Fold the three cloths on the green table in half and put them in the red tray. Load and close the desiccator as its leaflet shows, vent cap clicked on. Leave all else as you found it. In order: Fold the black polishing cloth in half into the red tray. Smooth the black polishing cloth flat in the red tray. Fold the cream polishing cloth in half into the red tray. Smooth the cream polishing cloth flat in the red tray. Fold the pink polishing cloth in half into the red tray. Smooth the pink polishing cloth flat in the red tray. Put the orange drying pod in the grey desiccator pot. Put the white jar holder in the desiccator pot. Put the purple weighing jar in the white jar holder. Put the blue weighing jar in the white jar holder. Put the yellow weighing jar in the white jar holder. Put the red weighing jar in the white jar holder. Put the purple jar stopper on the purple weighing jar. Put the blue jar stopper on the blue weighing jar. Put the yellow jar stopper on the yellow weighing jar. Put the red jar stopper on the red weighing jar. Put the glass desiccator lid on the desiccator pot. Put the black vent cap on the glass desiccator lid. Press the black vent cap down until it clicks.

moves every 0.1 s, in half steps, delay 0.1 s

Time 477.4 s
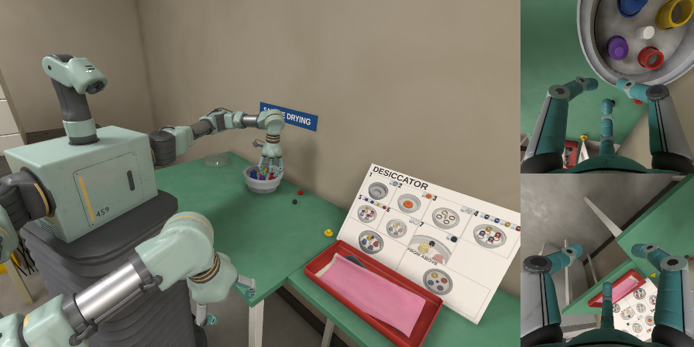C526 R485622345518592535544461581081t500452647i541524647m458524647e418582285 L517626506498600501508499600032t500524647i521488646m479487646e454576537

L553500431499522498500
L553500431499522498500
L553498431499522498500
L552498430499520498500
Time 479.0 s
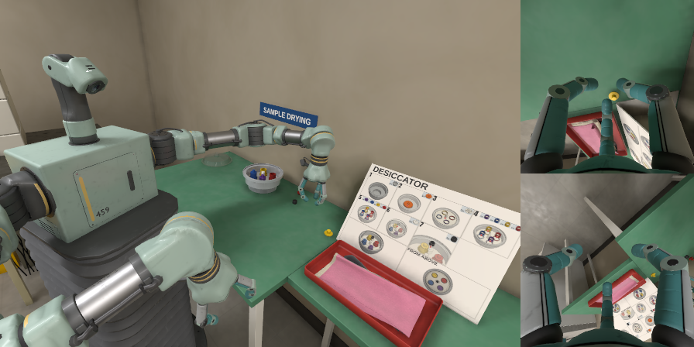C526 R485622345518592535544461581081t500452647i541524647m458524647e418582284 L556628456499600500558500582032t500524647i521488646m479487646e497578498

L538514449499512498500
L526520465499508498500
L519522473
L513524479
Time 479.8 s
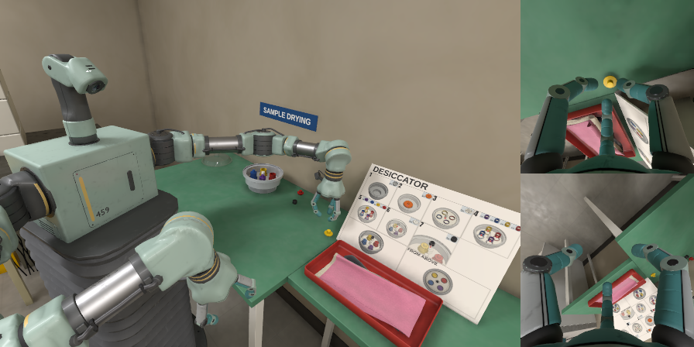C526 R485622345518592535544461581081t500452647i541524647m458524647e418582285 L566636443499600500564501577032t500524647i521488646m479487646e505581480

L511526482
L510522485
L507518487
L504510491
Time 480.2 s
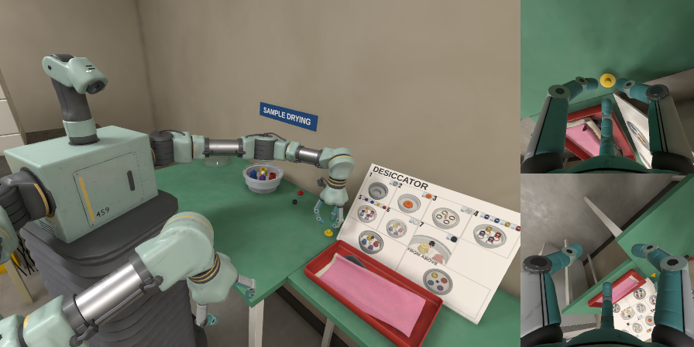C526 R485622345518592535544461581081t500452647i541524647m458524647e418582285 L568641441499600500564501577032t500524647i521488646m479487646e506584475

L501506493
hold
hold
hold
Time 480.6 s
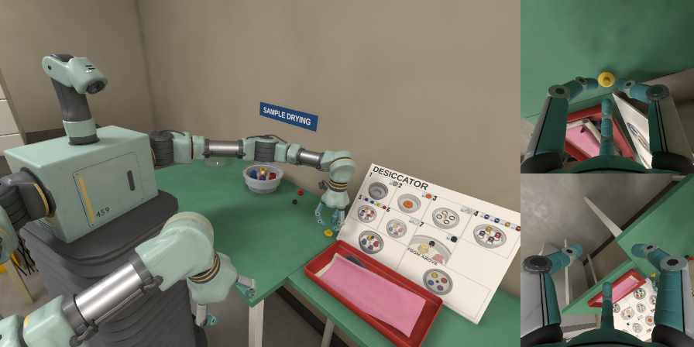C526 R485622345518592535544461581081t500452647i541524647m458524647e418582285 L569643439499600500564501577032t500524647i521488646m479487646e506585473

hold
L496500500
L496504500
L497508499
L497508499
L496510497
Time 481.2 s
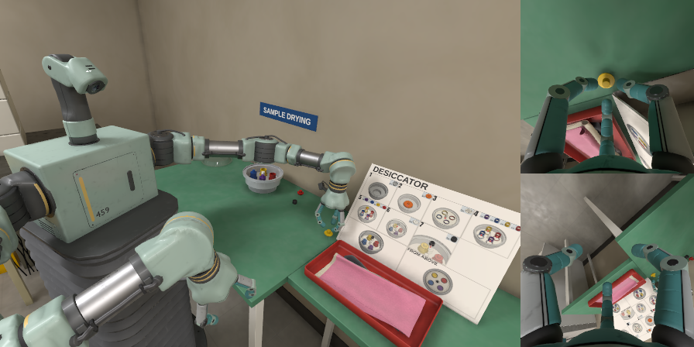C526 R485622345518592535544461581081t500452647i541524647m458524647e418582285 L569644440500600500564500577032t500524647i521488646m479487646e506585473

L495510498
L495510498
L495510498501500497500
L496510497
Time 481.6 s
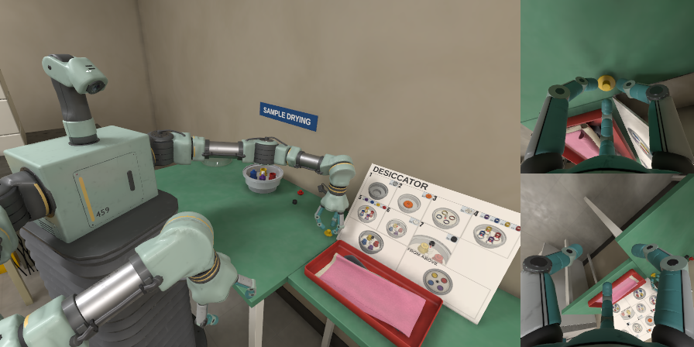C526 R485622345518592535544461581081t500452647i541524647m458524647e418582285 L569647439499600500564500577032t500524647i521488646m479487646e506587473

L496510497
L497508499500498500500
L496508500
hold
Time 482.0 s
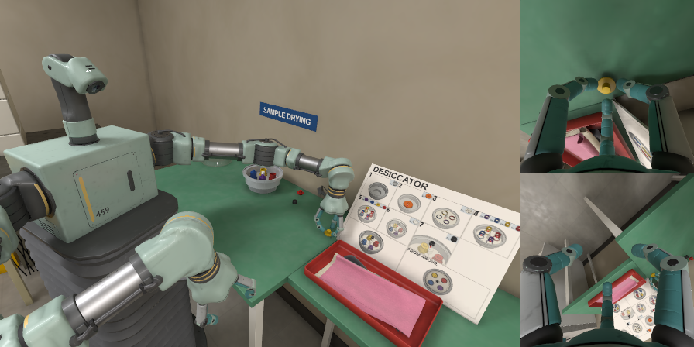C526 R485622345518592535544461581081t500452647i541524647m458524647e418582285 L569649439500600500563500577032t500524647i521488646m479487646e506588473

hold
hold
Lt500496500i498501500m502501500
Lt500495500i496502500m503502500
Lt500495500
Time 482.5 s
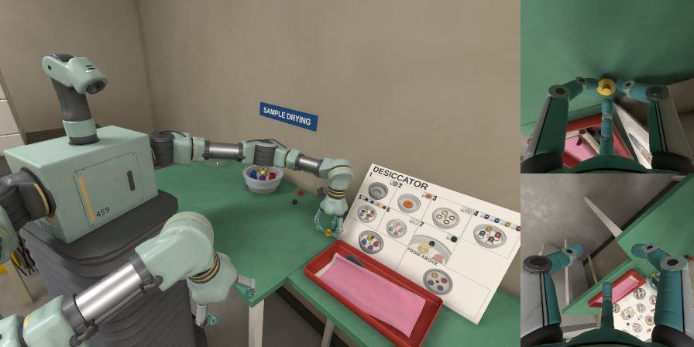C526 R485622345518592535544461581081t500452647i541524647m458524647e418582285 L569650439500600500563500578030t500522647i520488646m480488646e506588473

Lt500495500i496502500m503502500
Lt500495500i496502500m503502500
Lt500495500i496502500m503502500
Lt500495500i496503500m503502500
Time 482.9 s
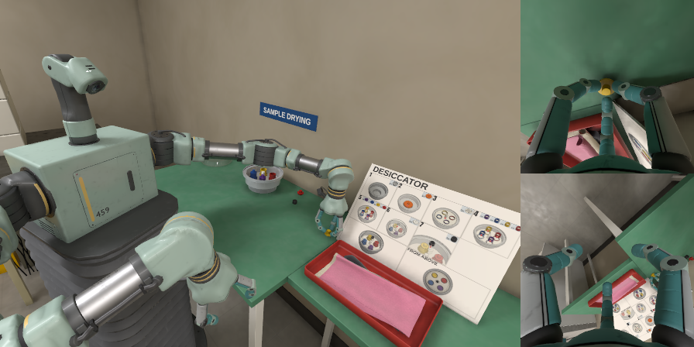C526 R485622345518592535544461581081t500452647i541524647m458524647e418582285 L569650439500600500563500578020t500516647i516491647m483490646e506588473

Lt500495500i496503500m503502500
Lt500495500i496503500m503502500
Lt500500499i500500499m503502500
Lt500498499i498501499m500501500
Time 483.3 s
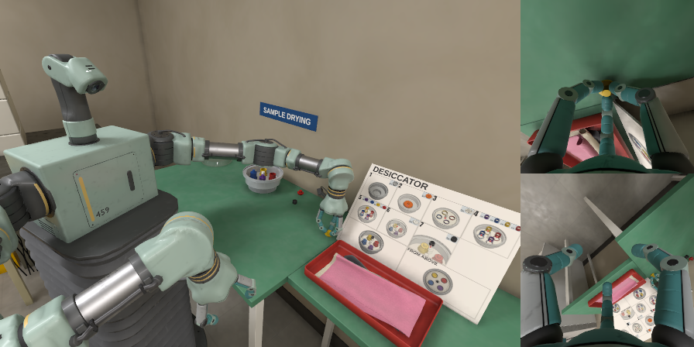C526 R485622345518592535544461581081t500452647i541524647m458524647e418582285 L569650439500600500563500578012t500511647i512493647m486492647e506588473

Lt500496497i495503497m505503497
Lt500492497i491505496m507504496
Lt500494498i493504497m506503497
Lt500494498i493504497m507504497
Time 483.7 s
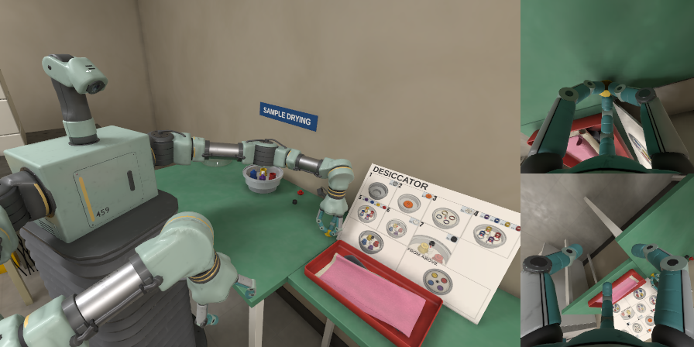C526 R485622345518592535544461581081t500452647i541524647m458524647e418582285 L569650439500600500563500578009t500510646i511494646m487492646e506588473

hold
Li493504496
hold
hold
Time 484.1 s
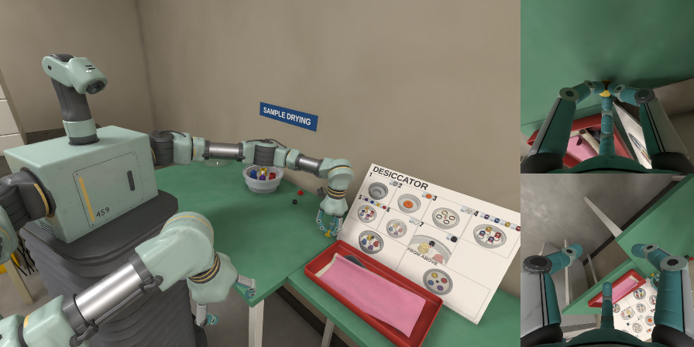C526 R485622345518592535544461581081t500452647i541524647m458524647e418582285 L569650439500600500563500578009t500510646i511494646m487492646e506588473

L497494499
L497490499
L496482497
L495474498
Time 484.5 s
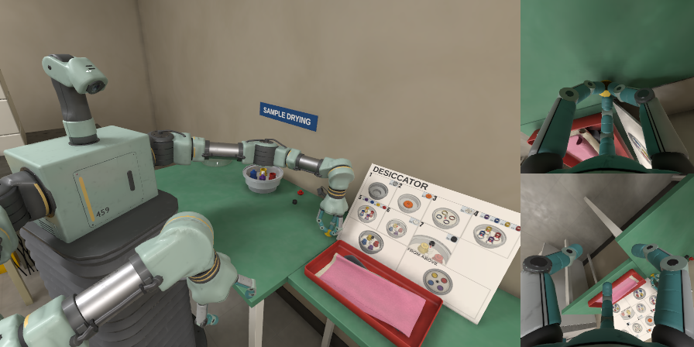C526 R485622345518592535544461581081t500452647i541524647m458524647e418582285 L569649439500600500563500578009t500510646i511494646m487492646e506588473

L495464498
L496458500
L496454500
L496452500
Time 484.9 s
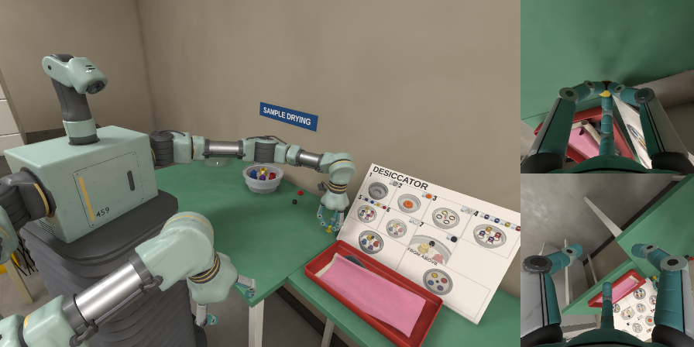C526 R485622345518592535544461581081t500452647i541524647m458524647e418582285 L569644439500600500563500578009t500510646i511494646m487492646e506585473

L496452500
L497452499
L497454499
L495454498
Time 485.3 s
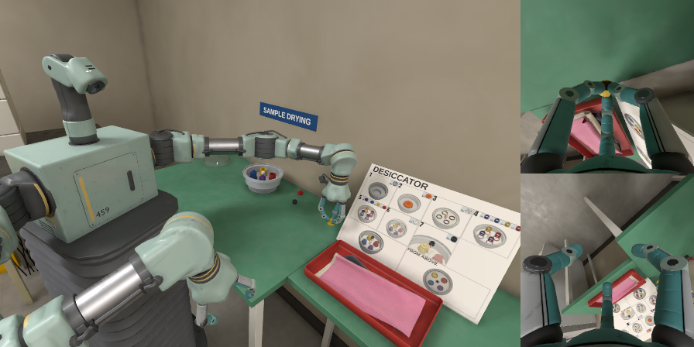C526 R485622345518592535544461581081t500452647i541524647m458524647e418582285 L569636439500600500563500578009t500510646i511494646m487492646e506581473

L494454501
L490454506
L485456518
L476462532
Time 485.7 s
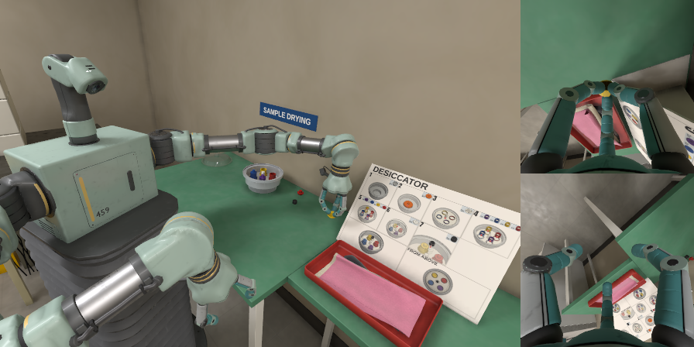C526 R485622345518592535544461581081t500452647i541524647m458524647e418582285 L569628440500600500563500578009t500510646i511494646m487492646e506576474

L467472548i493503496
L462484558
L457492563
L457496563
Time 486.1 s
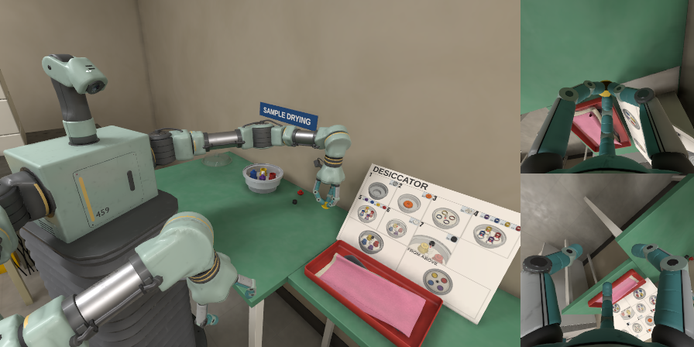C526 R485622345518592535544461581081t500452647i541524647m458524647e418582285 L564624449500600500563500578009t500510646i511493646m487492646e504574483

L457496563
L458496565
L458496565
L456496566
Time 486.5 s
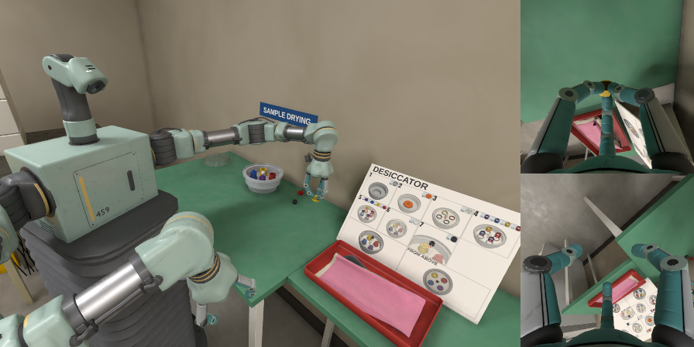C526 R485622345518592535544461581081t500452647i541524647m458524647e418582285 L557624460500600500563500578009t500510646i511493646m487492646e498575496

L458496565
L458496565
L458496565
L457496563
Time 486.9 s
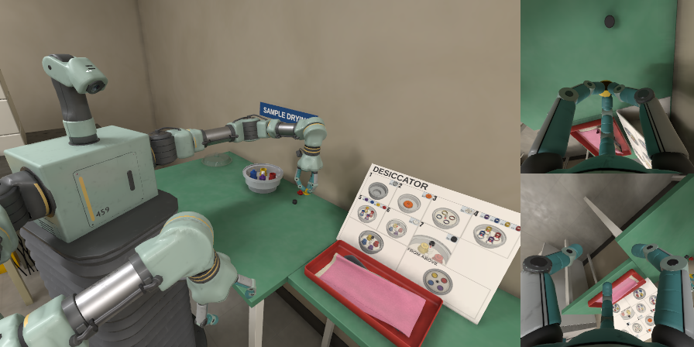C526 R485622345518592535544461581081t500452647i541524647m458524647e418582284 L550624472500600500563500578009t500510646i511493646m487492646e491575508

L457496563
L457496563
L458496565
L458496565
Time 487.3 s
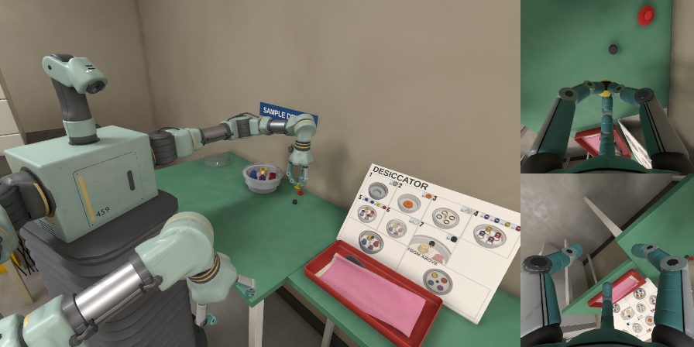C526 R485622345518592535544461581081t500452647i541524647m458524647e418582284 L543624484500600500563500578009t500510646i511493646m487492646e483576517

L458496565
L458496565
L458496565
L458496565
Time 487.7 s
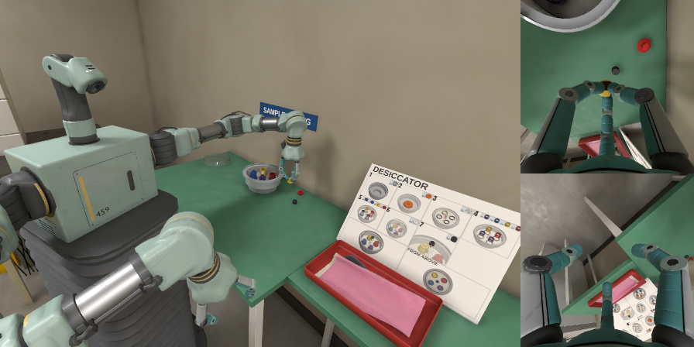C526 R485622345518592535544461581081t500452647i541524647m458524647e418582284 L536624496500600500563500578009t500510646i511493646m487492646e474577525

L457496563
L457496563
L457496563
L458496565t499494497i493503497m508503496
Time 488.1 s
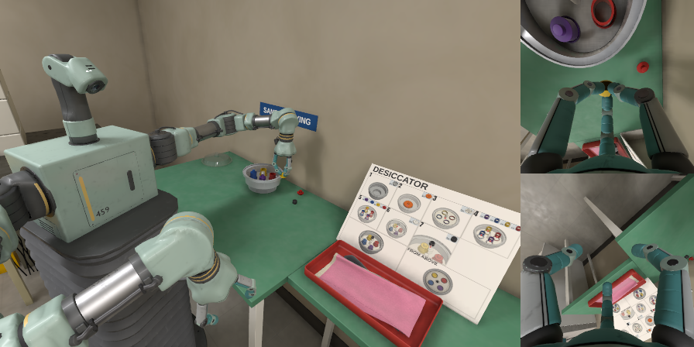C526 R485622345518592535544461581081t500452647i541524647m458524647e418582284 L529624507500600500563500578009t500510646i511493646m487492646e465577531

L458496565
L458496565
L458496565
L458496565e460504518
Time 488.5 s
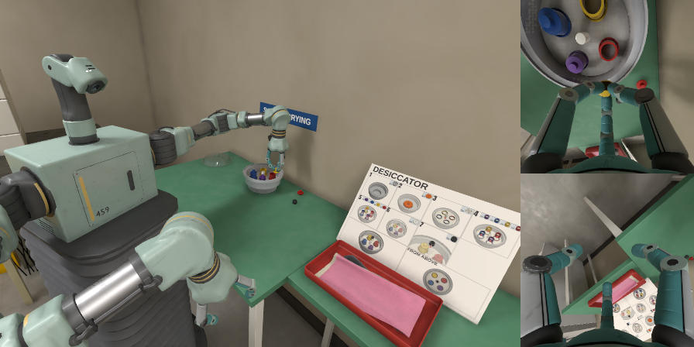C526 R485622345518592535544461581081t500452647i541524647m458524647e418582284 L523624519500600500563500578009t500509646i511493646m487492646e456578536

L457496563e458508519
L457496563
L458496565
L460498564
